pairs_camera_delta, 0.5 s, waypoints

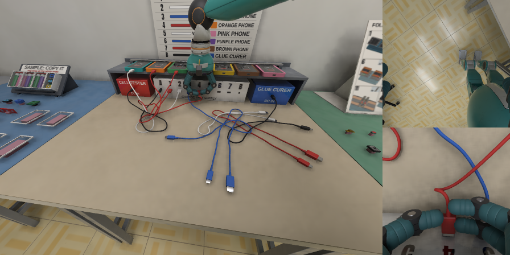R 32 -129 503, 2 73 68, -100 -2 5, 7, tips 0 -12 129, 12 10 129, -12 15 131. L -401 -83 -270, 0 78 63, 70 -45 56, 126, tips 0 75 145, 12 -74 147, -12 -74 147. Base. Head -46 39. Camera 255, 0 -78 -63

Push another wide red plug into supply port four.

R: position x=+2 y=-8 z=+9 rotation rx=+0.4 ry=+0.0 rz=+0.0 grip=-7 thumb thumb_x=+0 thumb_y=+16 thumb_z=-11 index index_x=+0 index_y=-10 index_z=-6 middle middle_x=+0 middle_y=-16 middle_z=-9 | L: position x=+0 y=-1 z=+1 | base forward=+0 left=+0 turn_left=+0.0 | head pan=+0.1 tilt=+0.0
